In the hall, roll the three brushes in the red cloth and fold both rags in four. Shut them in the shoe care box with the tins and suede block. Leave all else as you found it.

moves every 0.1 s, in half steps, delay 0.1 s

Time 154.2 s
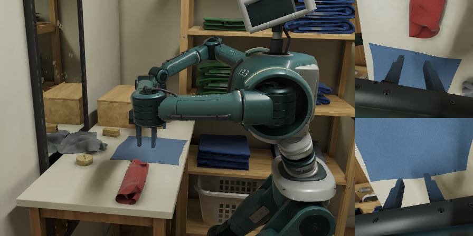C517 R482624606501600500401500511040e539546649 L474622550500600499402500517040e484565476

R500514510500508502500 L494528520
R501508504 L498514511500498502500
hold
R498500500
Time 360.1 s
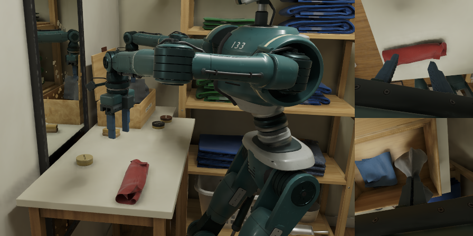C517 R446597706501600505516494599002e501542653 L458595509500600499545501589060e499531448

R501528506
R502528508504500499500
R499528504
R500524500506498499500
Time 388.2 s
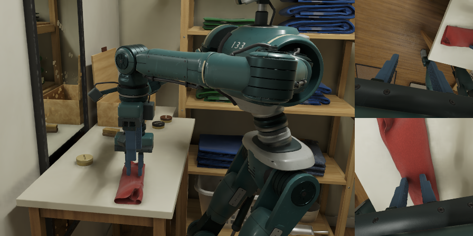C517 R469626507500600500400500504021e473569581 L477584447500600500508500600060e540529406

R500500500500500500497
hold
R500500500500500500497
hold
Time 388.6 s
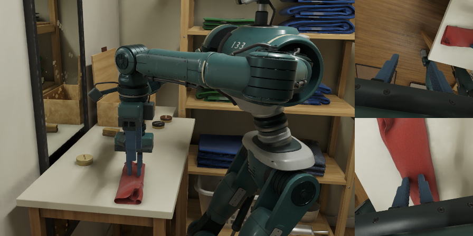C517 R469626507500600500400500504015e473569581 L477584447500600500508500600060e540529406

R500500500500500500497
hold
R500500500500500500497
hold
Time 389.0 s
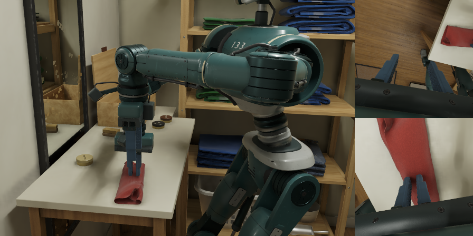C517 R469626507500600500400500504008e473569581 L477584447500600500508500600060e540529406

R500500500500500500497
hold
R500500500500500500508
hold
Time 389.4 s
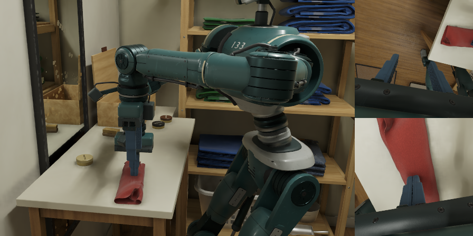C517 R469626507500600500400500504000e473569581 L477584447500600500508500600060e540529406

R500498500500500500519
R498498500500498500500
R498498500500496500521
R496498501
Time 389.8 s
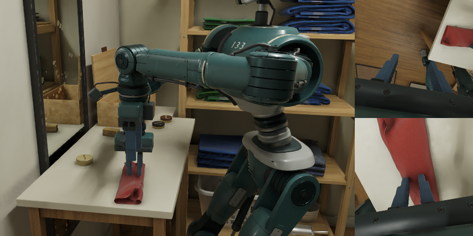C517 R469626507500600500400500503026e473569581 L477584447500600500508500600060e540529406

R496496501500496500521
hold
R498496498500496500522
R498496498
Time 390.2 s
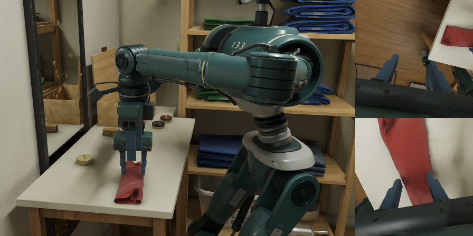C517 R468625507500600500400500501056e473568581 L477584447500600500508500600060e540529406

R496496499500496500522
R496498501
R496498501500496500522
hold
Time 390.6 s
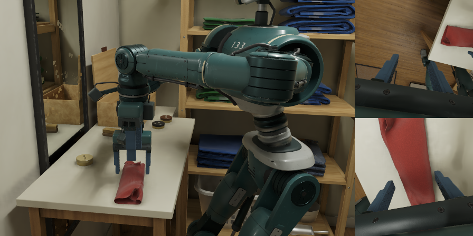C517 R468625507500600500400500498086e473568581 L477584447500600500508500600060e540529406

R498502500500498500500
R498512500500498500500
R498524500
R500530500
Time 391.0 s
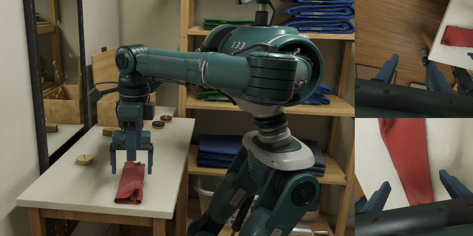C517 R467626507500600500400500496098e473569581 L477584447500600500508500600060e540529406

R502532500
R500526500
R500518498
R500510500
